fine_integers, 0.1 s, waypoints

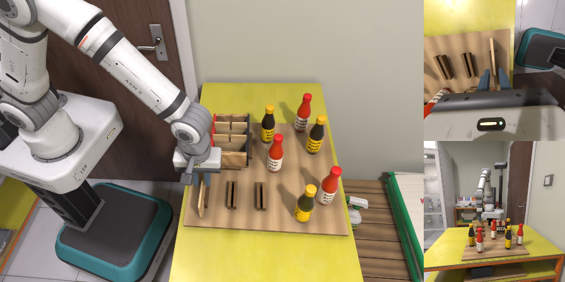R 563 -3 937, 0 0 -100, -96 -27 0, 20. Base. Camera 780 -364 1600, -28 58 -77, 93 35 -7
56329,-315,93714,24969,-19012,4,1967,0,0,0

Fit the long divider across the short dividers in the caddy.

56329,-315,91214,24937,-18987,-87,1967,-6,0,0
